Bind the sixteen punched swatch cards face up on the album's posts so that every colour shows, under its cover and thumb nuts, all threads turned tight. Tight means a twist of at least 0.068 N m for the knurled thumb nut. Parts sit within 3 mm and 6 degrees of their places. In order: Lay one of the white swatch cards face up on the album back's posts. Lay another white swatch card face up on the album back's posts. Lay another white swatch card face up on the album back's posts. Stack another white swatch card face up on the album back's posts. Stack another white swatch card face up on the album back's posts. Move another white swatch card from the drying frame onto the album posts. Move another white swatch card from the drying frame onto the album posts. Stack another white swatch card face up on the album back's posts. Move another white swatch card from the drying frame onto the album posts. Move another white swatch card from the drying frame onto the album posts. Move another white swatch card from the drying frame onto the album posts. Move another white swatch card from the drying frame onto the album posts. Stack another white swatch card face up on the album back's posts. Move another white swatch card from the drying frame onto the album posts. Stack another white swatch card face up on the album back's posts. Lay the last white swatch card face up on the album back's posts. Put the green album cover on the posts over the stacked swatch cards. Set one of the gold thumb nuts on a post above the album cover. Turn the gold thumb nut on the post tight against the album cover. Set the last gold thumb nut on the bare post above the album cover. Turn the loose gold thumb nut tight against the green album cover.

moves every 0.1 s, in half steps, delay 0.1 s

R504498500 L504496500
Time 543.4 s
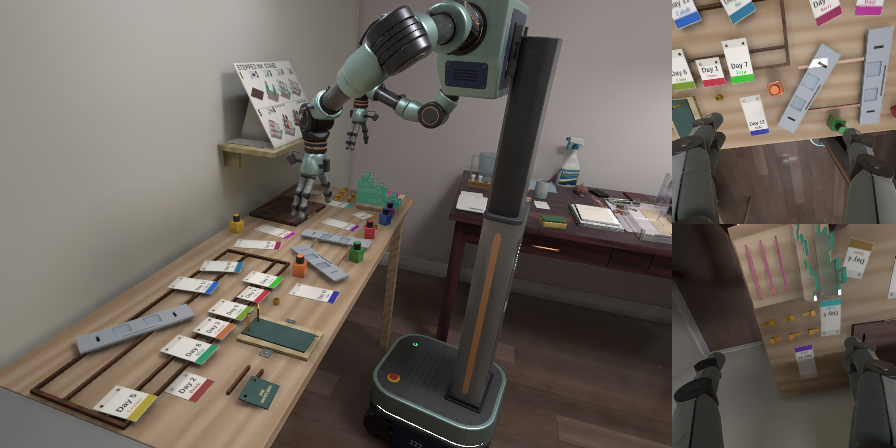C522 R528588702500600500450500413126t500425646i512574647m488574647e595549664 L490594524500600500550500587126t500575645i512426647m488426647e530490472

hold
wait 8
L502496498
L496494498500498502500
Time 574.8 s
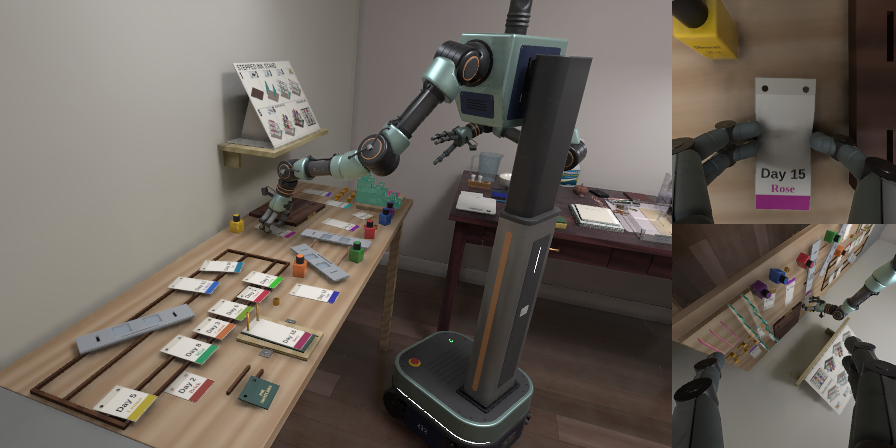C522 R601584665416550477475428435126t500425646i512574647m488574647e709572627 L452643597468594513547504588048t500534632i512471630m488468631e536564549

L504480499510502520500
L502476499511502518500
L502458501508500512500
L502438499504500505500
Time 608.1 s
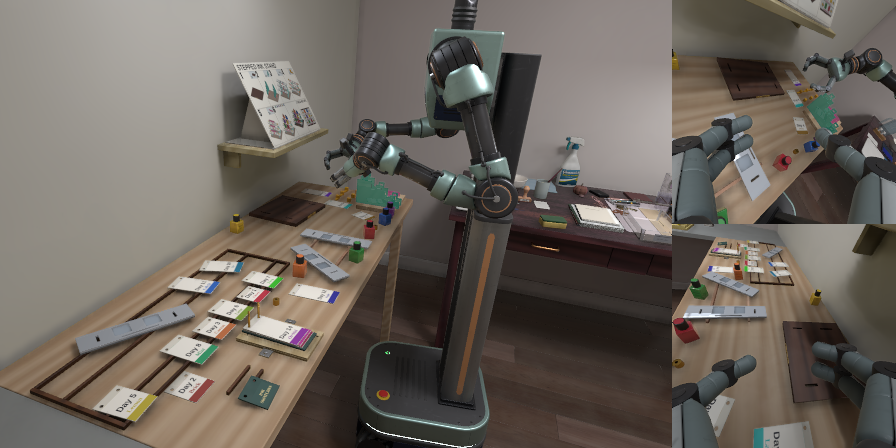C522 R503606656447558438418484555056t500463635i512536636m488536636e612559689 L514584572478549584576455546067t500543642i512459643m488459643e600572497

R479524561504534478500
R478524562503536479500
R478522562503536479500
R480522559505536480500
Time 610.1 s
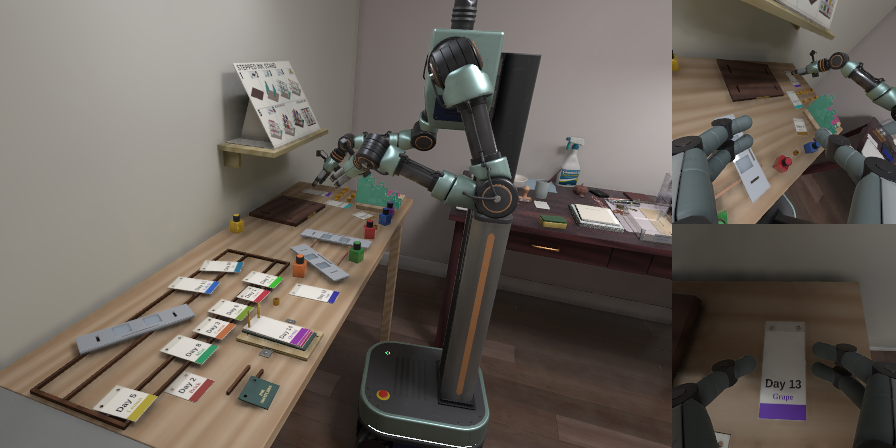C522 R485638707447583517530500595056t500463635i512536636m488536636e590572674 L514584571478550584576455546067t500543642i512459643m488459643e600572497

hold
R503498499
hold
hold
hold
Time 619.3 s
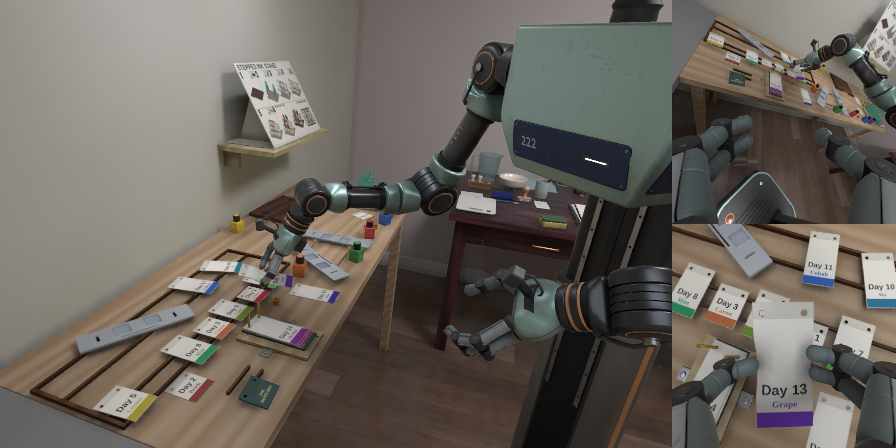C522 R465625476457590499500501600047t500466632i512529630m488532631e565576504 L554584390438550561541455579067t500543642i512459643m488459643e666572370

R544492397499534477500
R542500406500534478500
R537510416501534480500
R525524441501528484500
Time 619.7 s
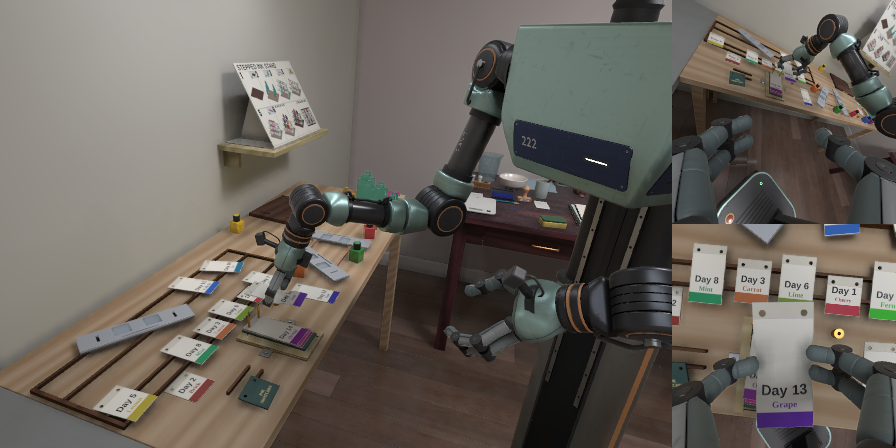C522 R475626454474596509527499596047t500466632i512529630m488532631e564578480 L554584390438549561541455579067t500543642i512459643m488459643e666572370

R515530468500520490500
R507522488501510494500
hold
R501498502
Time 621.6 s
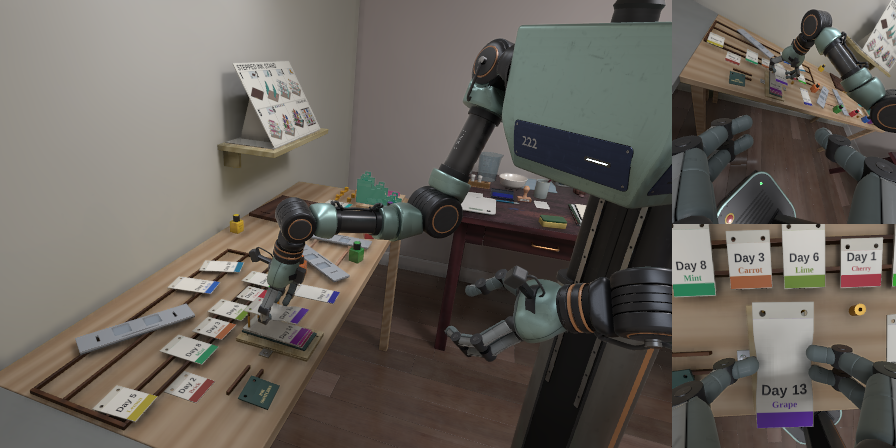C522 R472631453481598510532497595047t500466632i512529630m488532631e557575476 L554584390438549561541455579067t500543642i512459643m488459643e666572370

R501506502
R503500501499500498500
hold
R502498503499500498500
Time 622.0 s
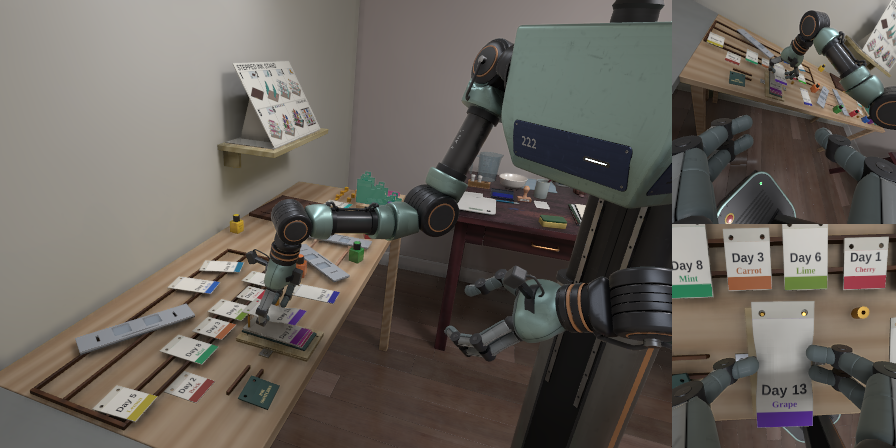C522 R472631453482598509532497595047t500466632i512529630m488532631e557575476 L554584390438549561541455579067t500543642i512459643m488459643e666572370

R504500502
R503500501
R501498497
hold
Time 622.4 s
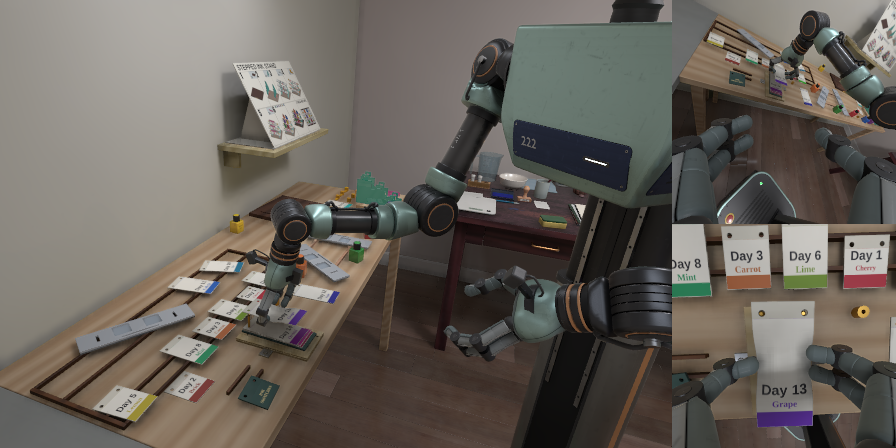C522 R472632453483598509532497595047t500466632i512529630m488532631e557575476 L554584390438550561541455579067t500543642i512459643m488459643e666572370

R500500500499500498500
R501502502
hold
hold
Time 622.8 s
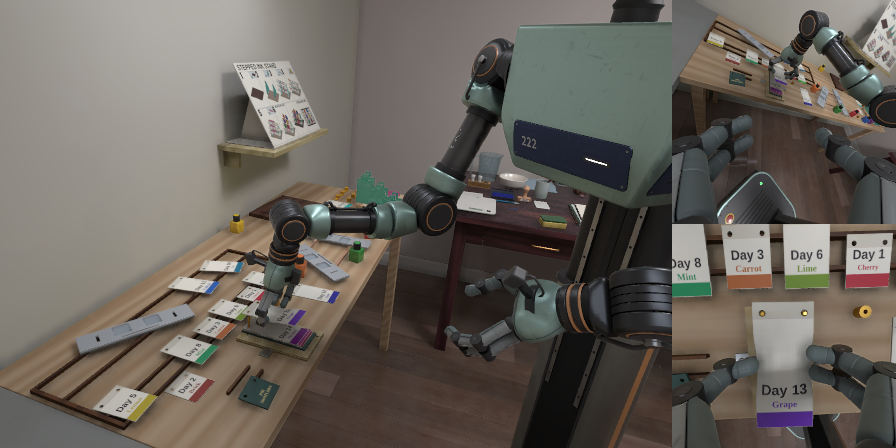C522 R472632453484598509532497595047t500466632i512529630m488532631e556575476 L554584390438549561541455579067t500543642i512459643m488459643e666572370

hold
hold
hold
R503506501502500503500
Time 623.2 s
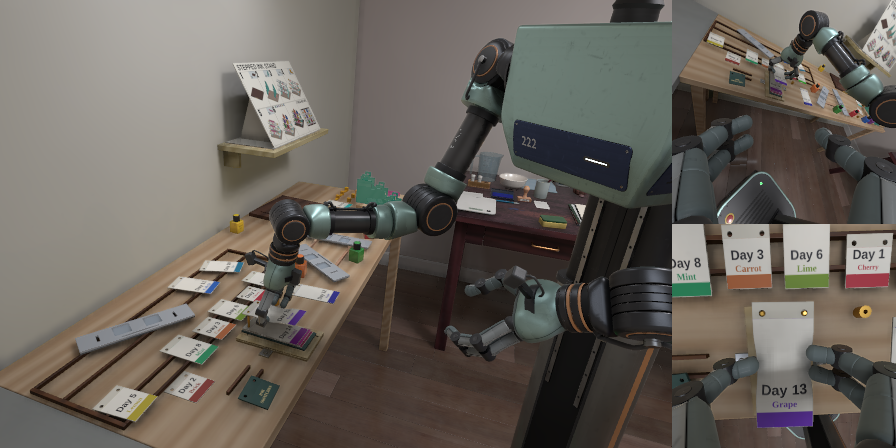C522 R472632453484598509532497595047t500466632i512529630m488532631e556575476 L554584390438549561541455579067t500543642i512459643m488459643e666572370

R506512501503502508500
R504516499
R498512501
R500514500
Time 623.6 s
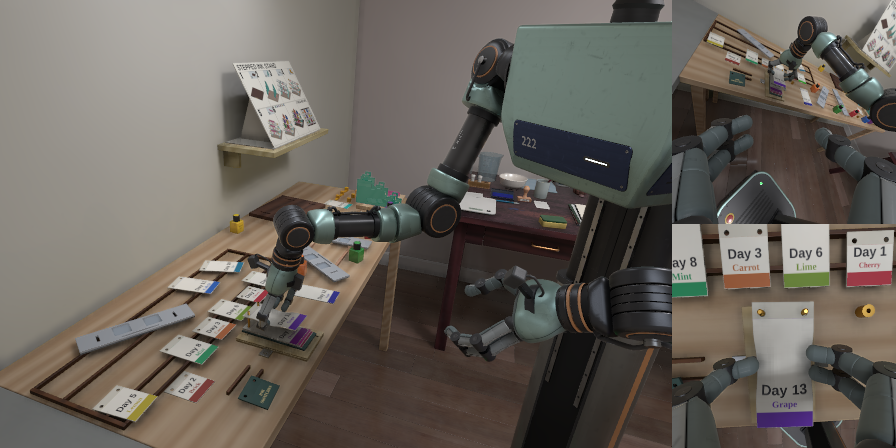C522 R472635453480598510533497594047t500466632i512529630m488532631e558575476 L554584390438549561541455579067t500543642i512459643m488459643e666572370

R503516501
R503516501
R501514502
R501514502
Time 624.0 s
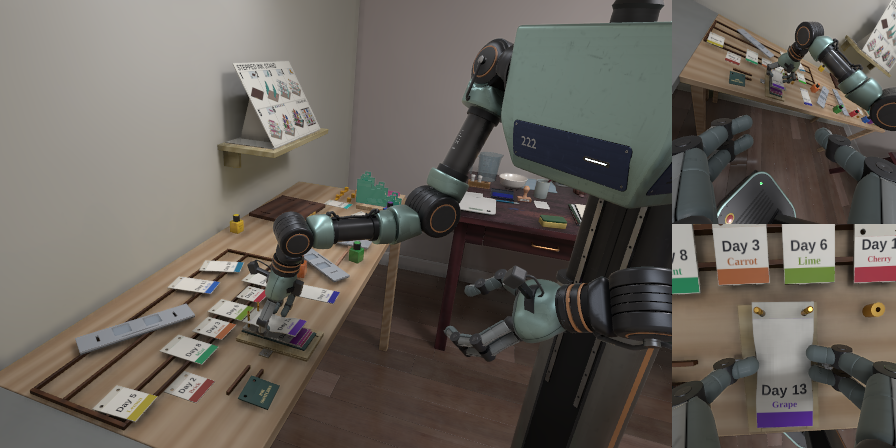C522 R472639453481598510533497594047t500466632i512529630m488532631e558575476 L554584390438549561541455579067t500543642i512459643m488459643e666572370

R501512502m500498500
R501504502499500498500t500501500m500499500
R500494500497500495500t500499501i500501500m500501501
R500490500493502486500t500497503i500503500m500502503
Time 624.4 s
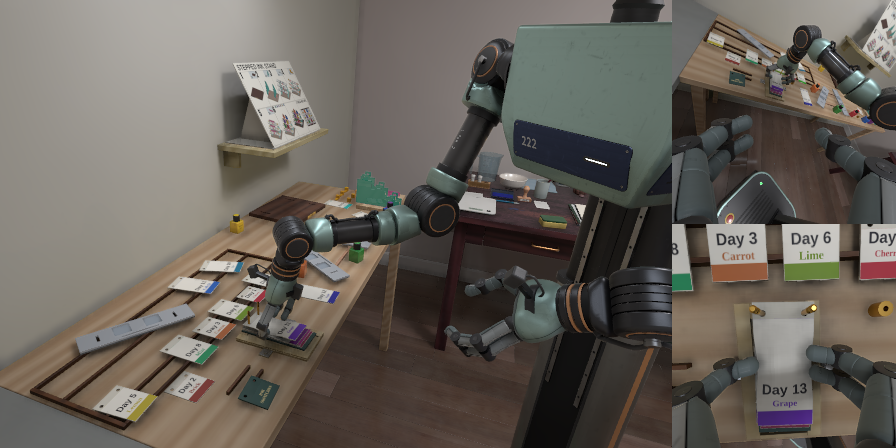C522 R472640453482598509533497594048t500466632i512529630m488533631e557575476 L554584390438549561541455579067t500543642i512459643m488459643e666572370

R499486503489504481500t500497505i500504502m500503505
R498486504487504477500t500495507i500509511m500506509
R499488503488504479500t500494508i500510512m500507509
R501490502493502486500i500507509
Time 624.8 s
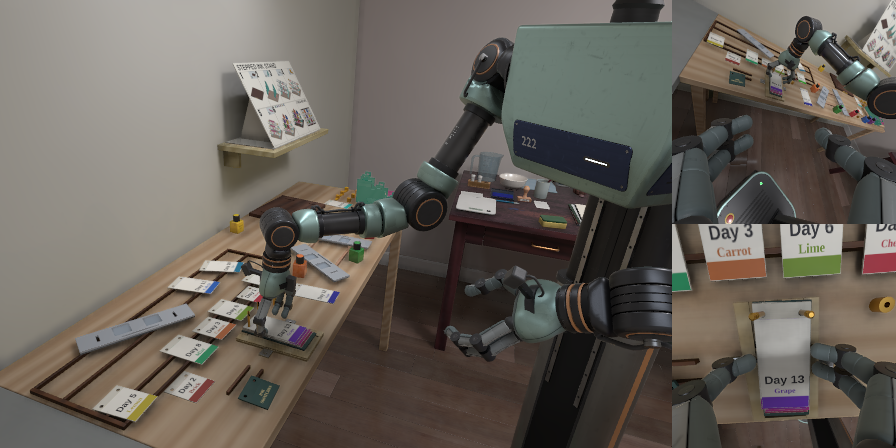C522 R472638453497600501535500594062t500460640i512538639m488540640e549571478 L554584390438549561541455579067t500543642i512459643m488459643e666572370

R503494501t500497503
R503498501499500498500t500498501
Rt500500499
hold
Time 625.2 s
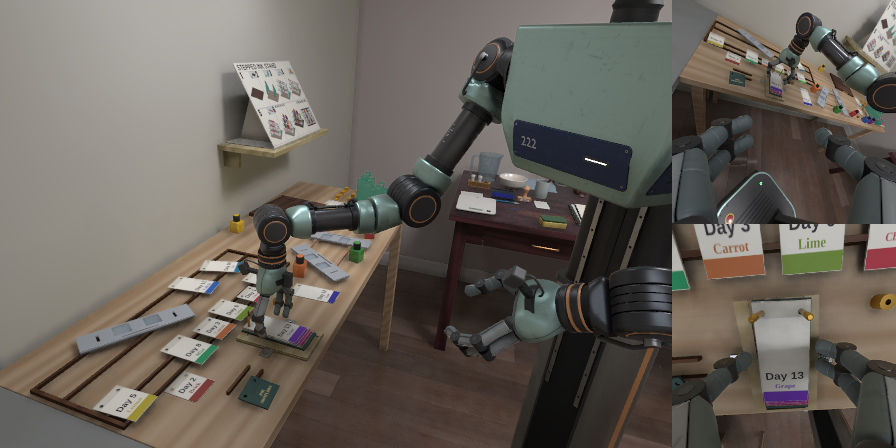C522 R472638453500600500536500593068t500457643i512541643m488542643e547571478 L554584390438549561541455579067t500543642i512459643m488459643e666572370

R500498500t500501499
R501492502t500503497i500496494m500495494
R503468505t500505494i500497497m500497497
R509442513500498500500t500508498i500495500m500495500
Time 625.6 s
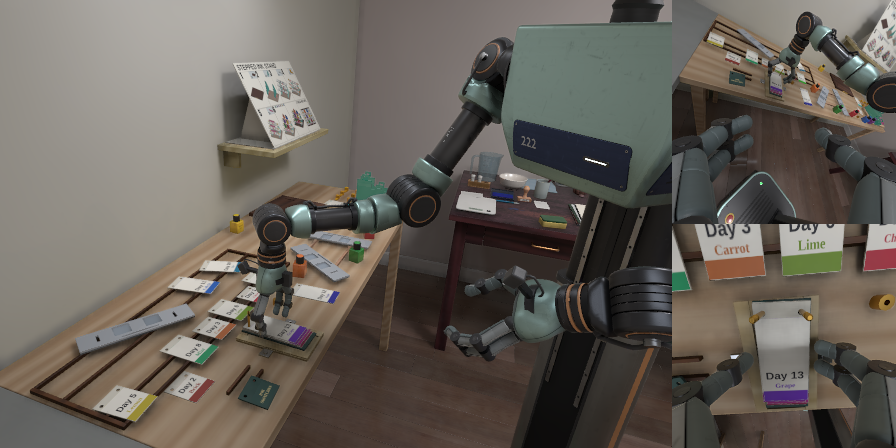C522 R472635454500600500536500593060t500460639i512538639m488538639e548571479 L554584390438550561541455579067t500543642i512459643m488459643e666572370

R519432538500496500500t500500499i500499497m500499497
R532440568500496500500t500502499i500499500m500499500
R543462592500496500500t500508500i500493498m500493498
R547484601t500498500i500500498m500500498
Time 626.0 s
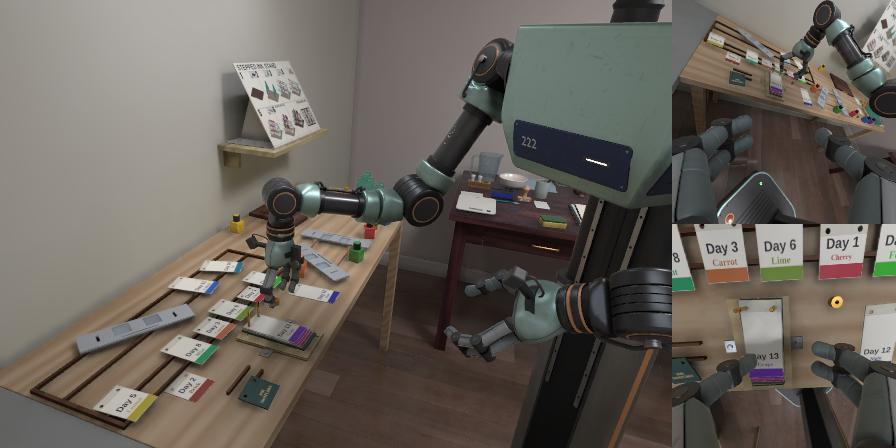C522 R478624466499600500533500594053t500465638i512535639m488535639e553574491 L554584390438549561542454579067t500543642i512459643m488459643e666572370

R549498604499496498500t500499500i500500499m500500499
R548500603t500505497i500496498m500496498
R548508603500496500500t500499499i500501500m500501500
R547518597t500497498i500503499m500502499
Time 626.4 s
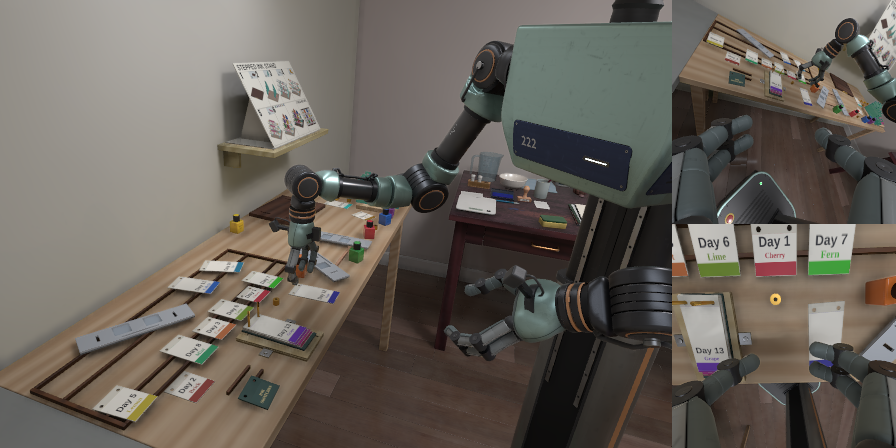C522 R488624487499600500531501595047t500468636i512532637m488532637e562571516 L554584390438549561541455579067t500543642i512459643m488459643e666572370

R536544575500498500500
R524566549500498500500t500497499
R513570523m500501500
R505554507
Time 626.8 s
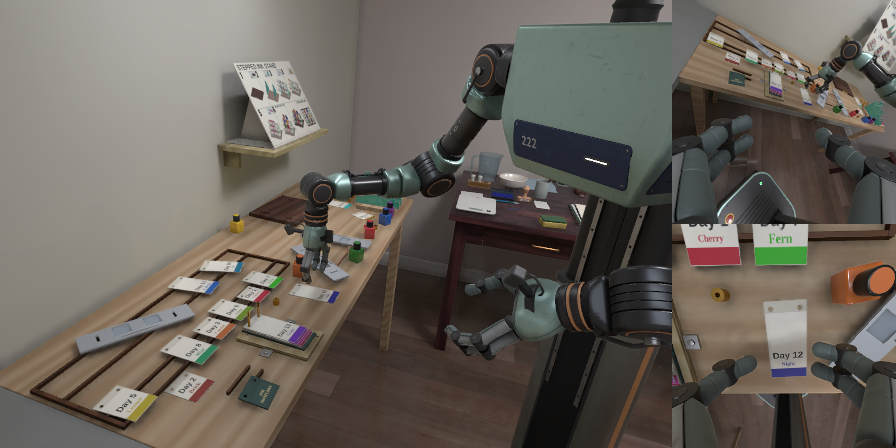C522 R493636499499600500529501596056t500463635i512536636m488536636e568569525 L554584390438550561541455579067t500543642i512459643m488459643e666572370

R502528499
hold
hold
hold
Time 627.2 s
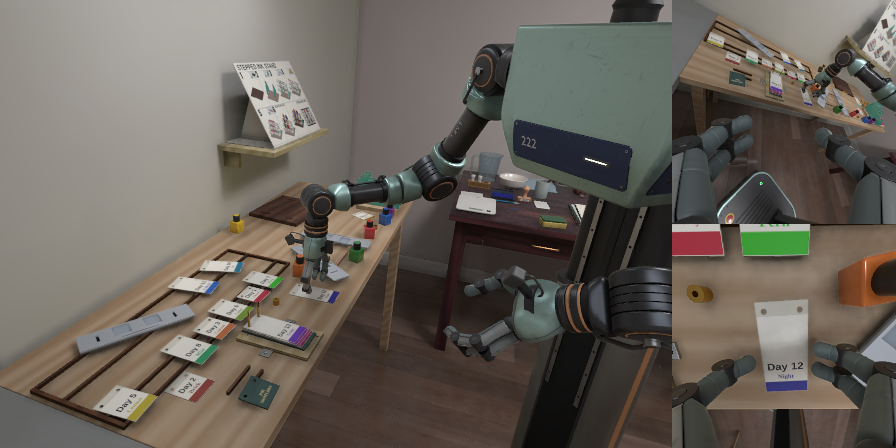C522 R493640499499600500529500596057t500463635i512537636m488536637e568570523 L554584390438550561541455579067t500543642i512459643m488459643e666572370

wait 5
R502498499
hold
hold
R502496499
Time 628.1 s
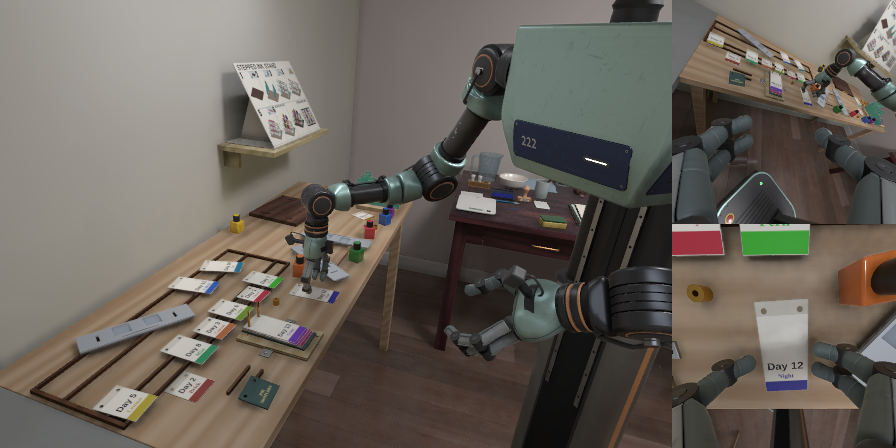C522 R493640499499600500529500596057t500463635i512537636m488536637e568570523 L554584390438550561541455579067t500543642i512459643m488459643e666572370

hold
R502500499
R503510501500498500500
R503520501501498497500
R502524499
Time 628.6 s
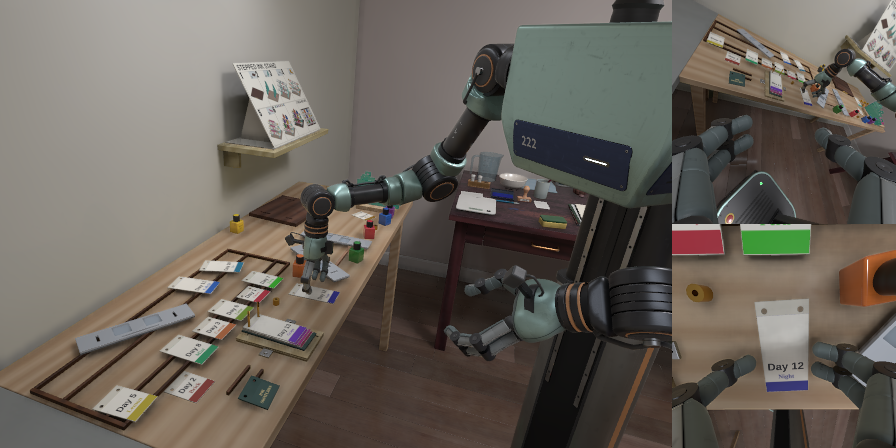C522 R493641499500600500529500596057t500463635i512537636m488536637e568570522 L554584390438550561541455579067t500543642i512459643m488459643e666572370

R500520500
R500514500
R503510501
R503506501
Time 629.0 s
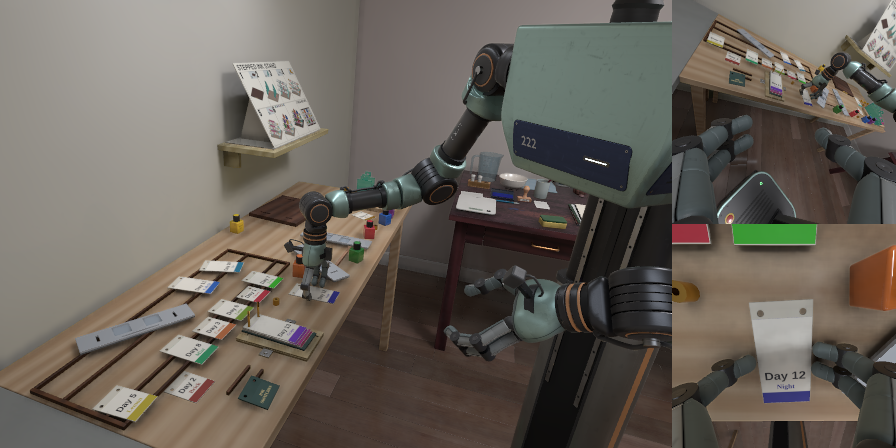C522 R493645499501600500529500596056t500463635i512537636m488536636e568571520 L554584390438550561541455579067t500543642i512459643m488459643e666572370

hold
hold
Rt500502498i500495494m500496494
Rt500505495m500495495
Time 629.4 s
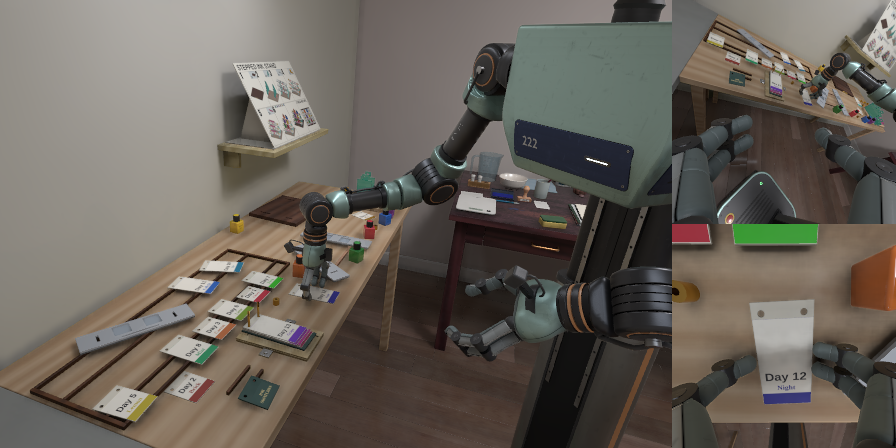C522 R493645498500600500529500596055t500463634i512535635m488535635e568571520 L554584390438549561541455579067t500543642i512459643m488459643e666572370

Ri500495496m500495496
hold
Rt500500502i500499500m500499500
Rt500499504m500499500
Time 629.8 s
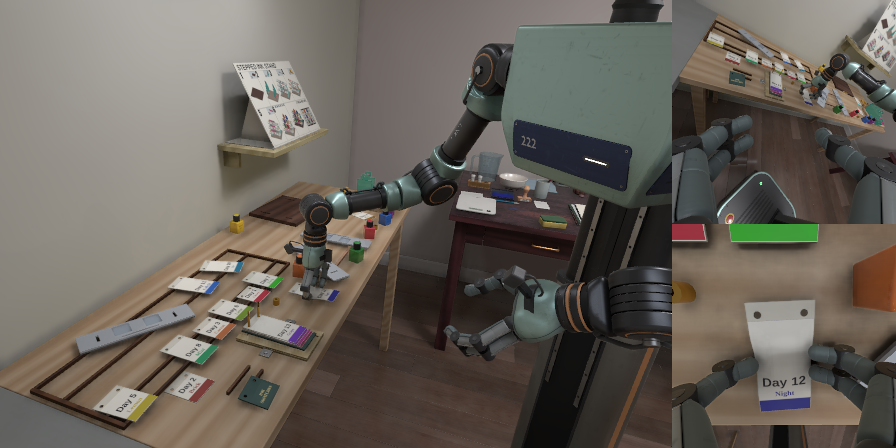C522 R493646499501600500529500596049t500466631i512531631m488532631e568571520 L554584390438550561541455579067t500543642i512459643m488459643e666572370

Rt500500502i500498499m500498498
Rt500502500m500497499
Rt500502499m500497499
R503496501i500499500
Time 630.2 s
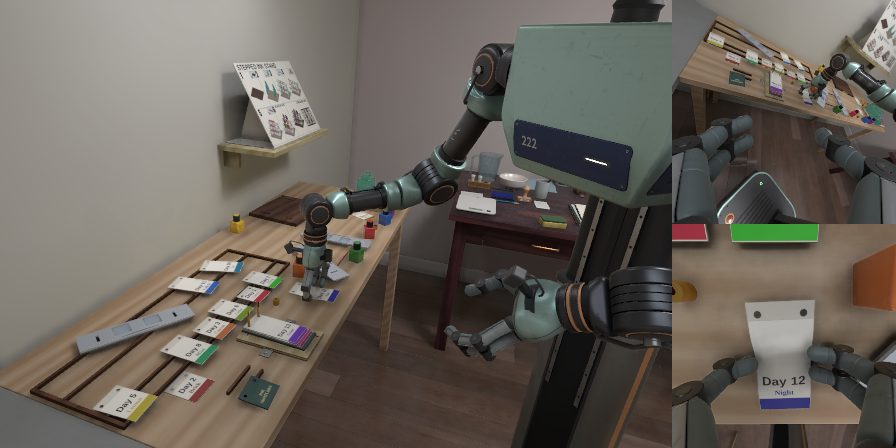C522 R493646499500600500529500596048t500466633i512530630m488532631e568571520 L554584390438550561541455579067t500543642i512459643m488459643e666572370

R503492501t500502499
R502480499
R502466499
R502444499
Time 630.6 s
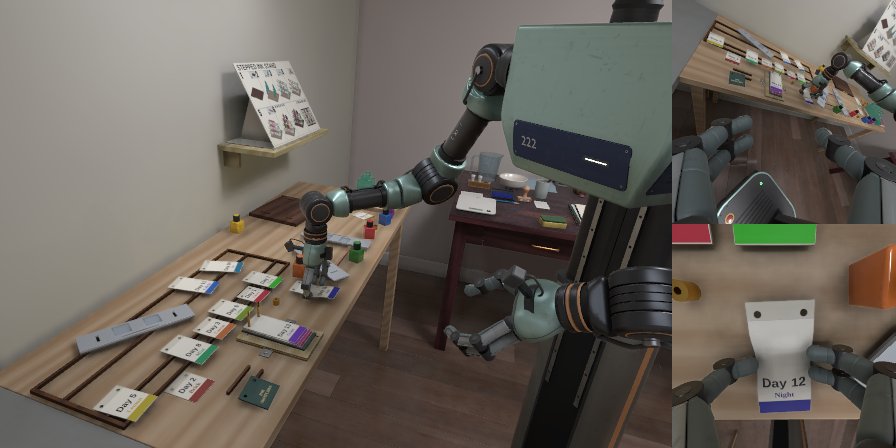C522 R493642498501600500529500596047t500466632i512529630m488532631e568571521 L554584390438550561541455579067t500543642i512459643m488459643e666572370

R501428502
R500422500
R503426501
R503452501
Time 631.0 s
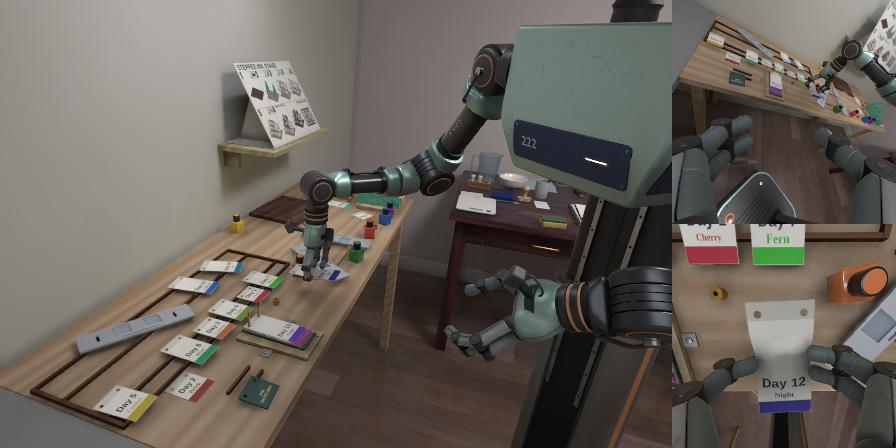C522 R493627499500600500529500596047t500466632i512529630m488532631e566566528 L554584390438550561541455579067t500543642i512459643m488459643e666572370

hold
hold
hold
R502498499
R499498496
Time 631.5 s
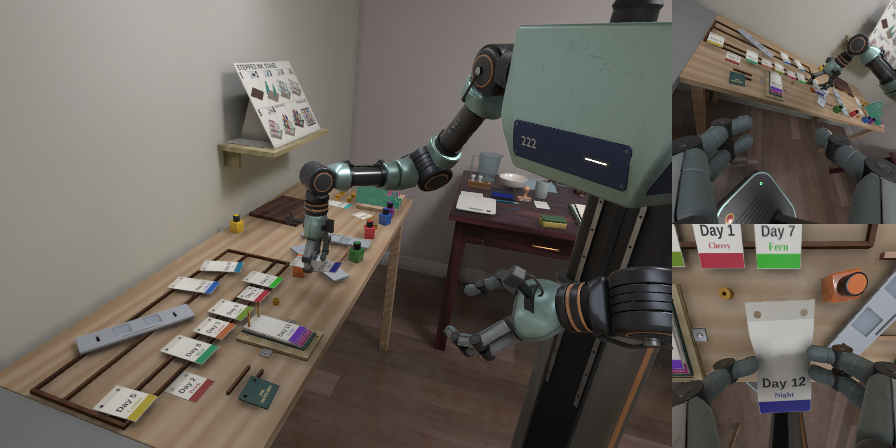C522 R493625499501600500529500596047t500466632i512529630m488532631e566565529 L554584390438550561541455579067t500543642i512459643m488459643e666572370

R492496474
R482496449501502502500
R473494422501504502500
R469494408503504501500
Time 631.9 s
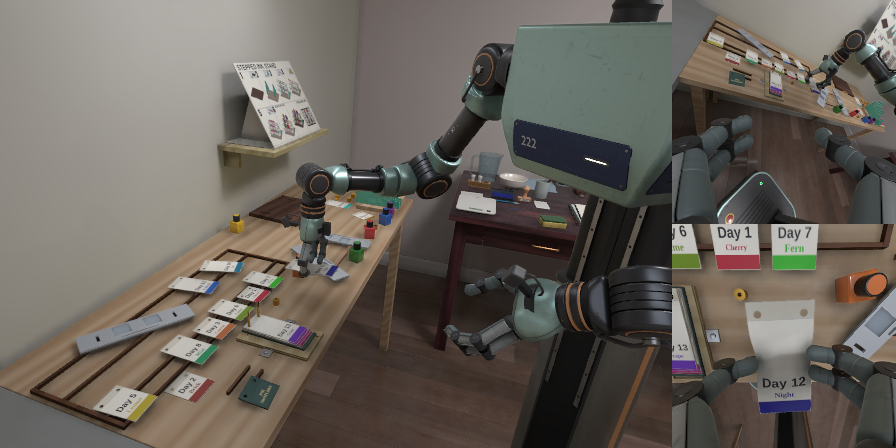C522 R490625489500600500530500595047t500466632i512529630m488532631e563571518 L554584390438550561541455579067t500543642i512459643m488459643e666572370

R466494400503504501500
R467494402504504502500
R465492403502504503500
R466494404501504502500
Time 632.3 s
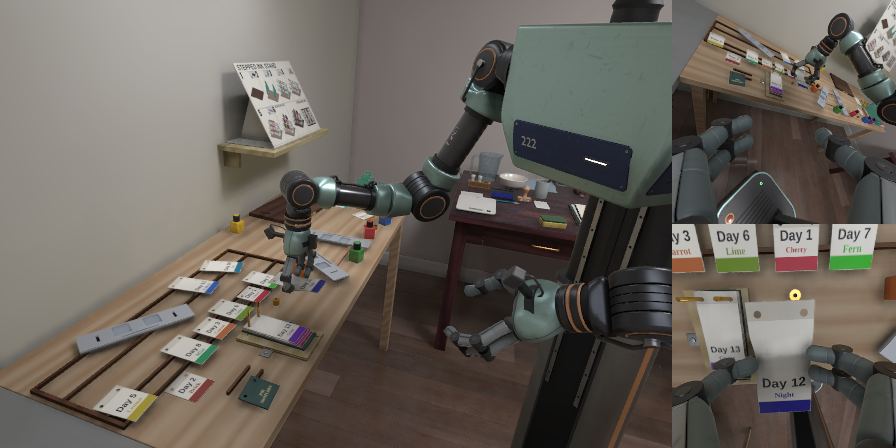C522 R482624469500600502533498594047t500466632i512529630m488532631e557575494 L554584390438550561541455579067t500543642i512459643m488459643e666572370

R469506412501504502500
R474518423502504503500
R484528448
R492530474
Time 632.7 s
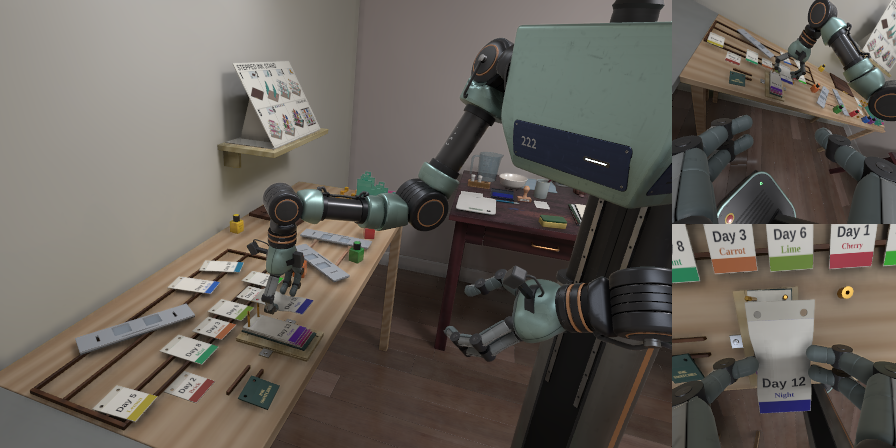C522 R476627453499600504535497594047t500466632i512529630m488532631e552573478 L554584390438549561541455579067t500543642i512459643m488459643e666572370

R500520493
R500506500
hold
hold
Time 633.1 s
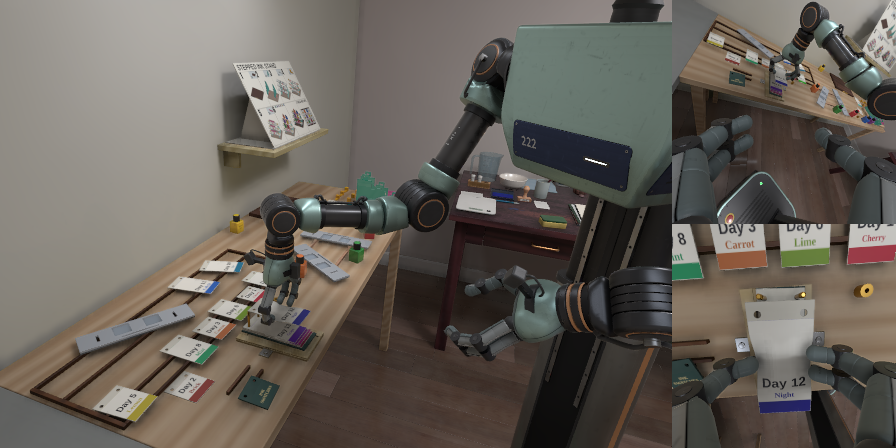C522 R476630452498600504535497594047t500466632i512529630m488532631e552573477 L554584390438550561541455579067t500543642i512459643m488459643e666572370

hold
hold
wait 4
R502498503
hold
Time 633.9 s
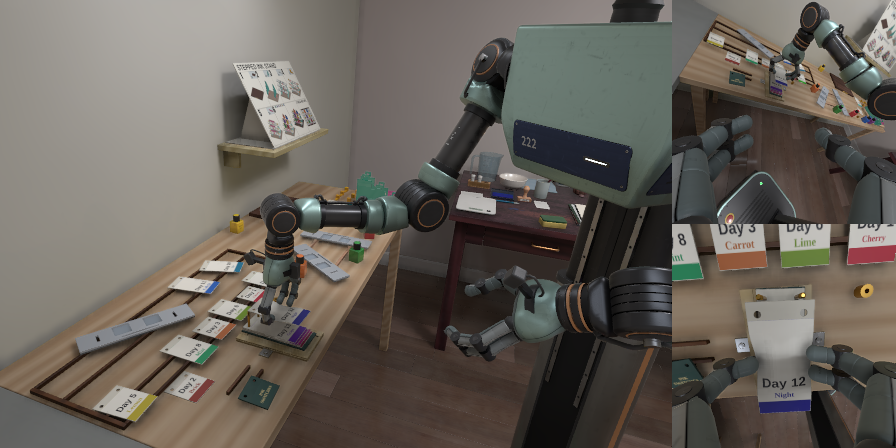C522 R476630452498600504535497594047t500466632i512529630m488532631e552573477 L554584390438549561541455579067t500543642i512459643m488459643e666572370

hold
hold
R487498506499500496500
R476500511499500491500
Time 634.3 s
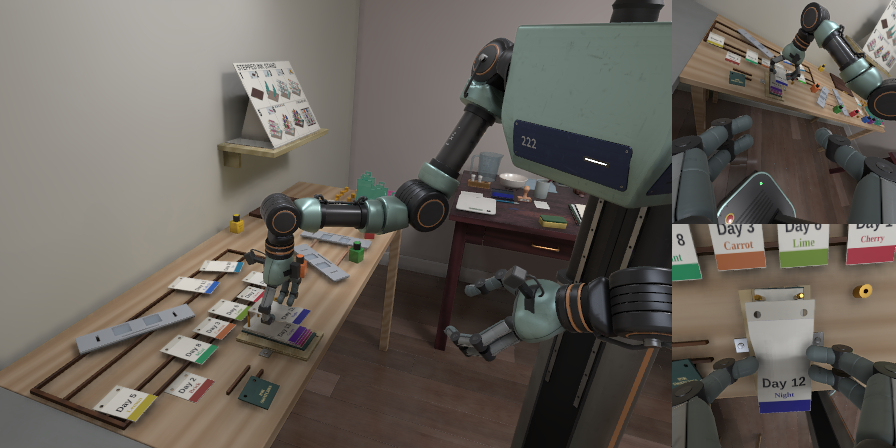C522 R475630453499600503535497594047t500466632i512529630m488532631e550572477 L554584390438549561541455579067t500543642i512459643m488459643e666572370

R481504511
R493508505498500497500
R501506502
R501500502499500498500
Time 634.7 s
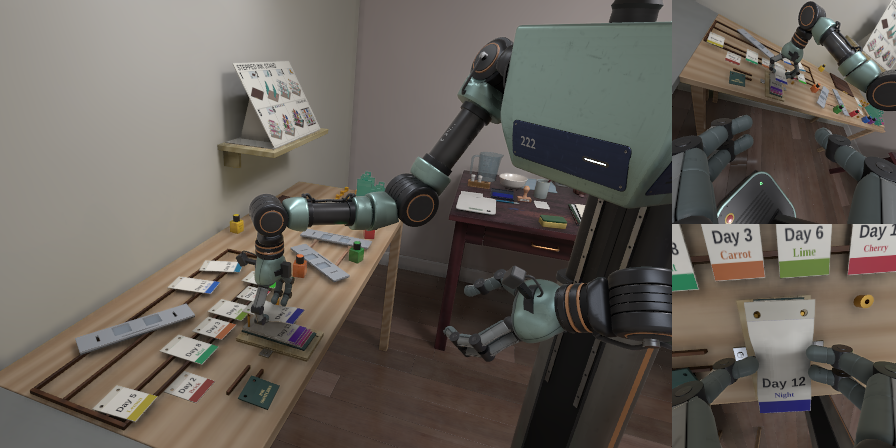C522 R472632454503600502535497594047t500466632i512529630m488532631e546570478 L554584390438550561541455579067t500543642i512459643m488459643e666572370

hold
R503498501499500498500
R504498499499500498500
R504498499
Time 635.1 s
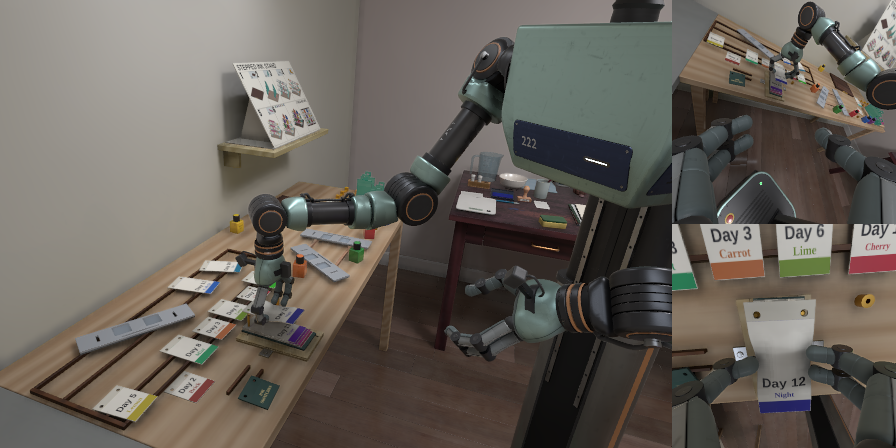C522 R473632454504600502535497594047t500466632i512529630m488532631e545570478 L554584390438549561541455579067t500543642i512459643m488459643e666572370

R502498499
R500500500
R500500500
R501502502499500498500
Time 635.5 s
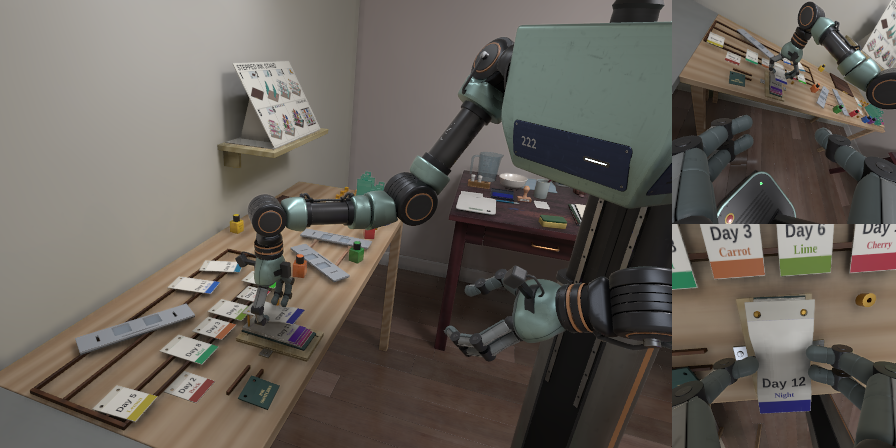C522 R472632454504600502535497594047t500466632i512529630m488532631e545569478 L554584390438549561541455579067t500543642i512459643m488459643e666572370

hold
hold
hold
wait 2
R502504499505500507500
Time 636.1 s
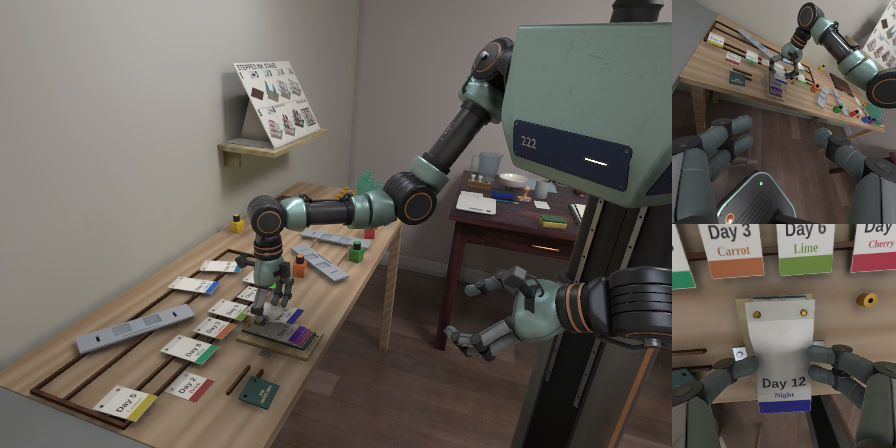C522 R472632454505600501535497594047t500466632i512529630m488532631e545569478 L554584390438549561541455579067t500543642i512459643m488459643e666572370

R502510499506500513500
R502514499
R501514502
R501514502
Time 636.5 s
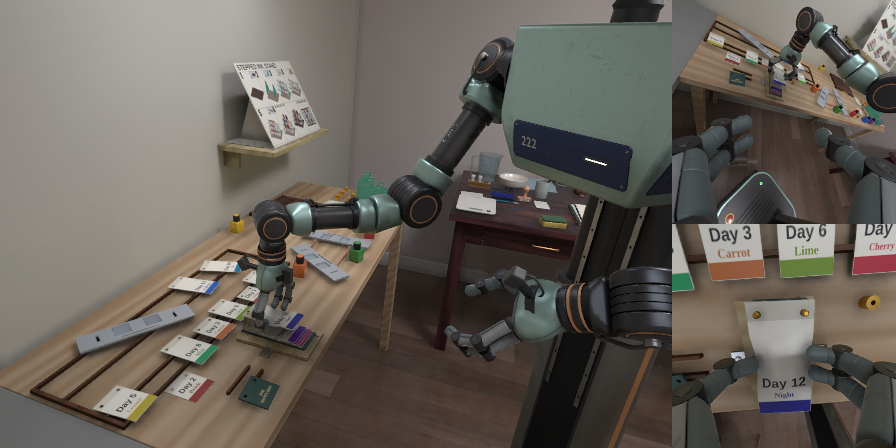C522 R472635454500600504535496594047t500466632i512529630m488532631e547570477 L554584390438549561541455579067t500543642i512459643m488459643e666572370

R503514501
R501512502
R500514500
R500512500
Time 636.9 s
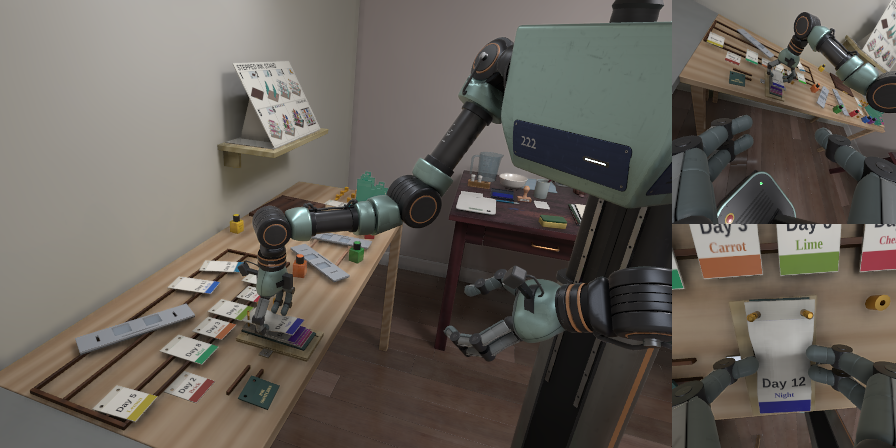C522 R472639454500600504535496594047t500466632i512529630m488532631e547570477 L554584390438550561541455579067t500543642i512459643m488459643e666572370

R503512501
R503502501t500501500m500499500
R503494501t500499501i500501500m500501501
R503490501497500499500t500497503i500502500m500502503
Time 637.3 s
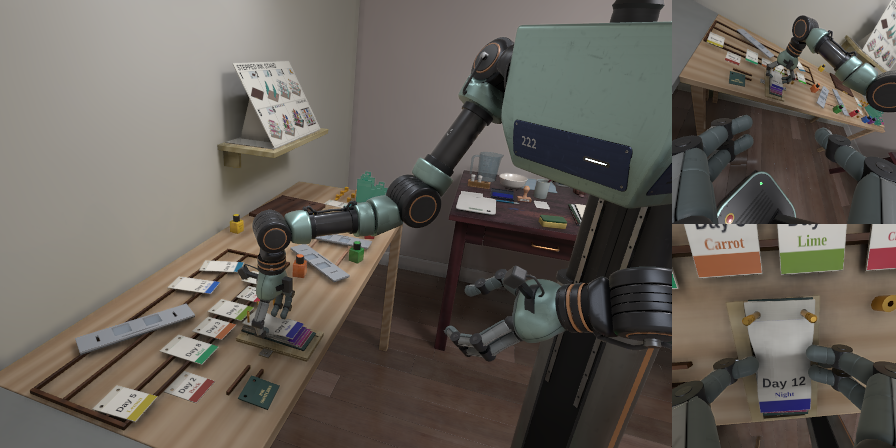C522 R472640454500600504535496594048t500466632i512529630m488532631e547570477 L554584390438549561541455579067t500543642i512459643m488459643e666572370

R500486500496502501500t500497505i500504503m500503505
R500486500494502499500t500495507i500509511m500507509
R500486500t500495507i500510512m500504507
R501490502497500499500m500505506
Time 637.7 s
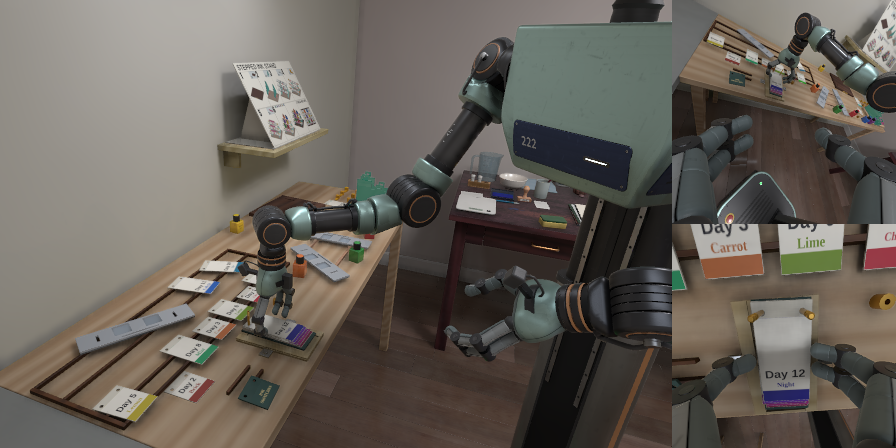C522 R472637453500600501536499593062t500460640i512538639m488539640e547570478 L554584390438549561541455579067t500543642i512459643m488459643e666572370

Rt500498502
R503498501t500498501
Rt500500499
Ri500500501
